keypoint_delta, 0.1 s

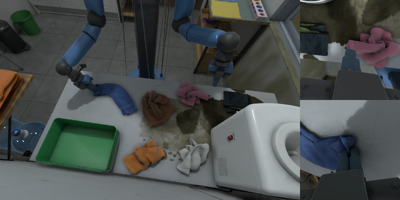R -338 770 469, 41 91 1, -91 41 -3, 6. L 348 587 402, 15 97 -20, -93 20 29, 0. Base. Camera 1540, 2 89 46, 100 -2 0

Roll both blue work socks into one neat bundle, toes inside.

R507495500485506501496500501 L500500500 B500500500
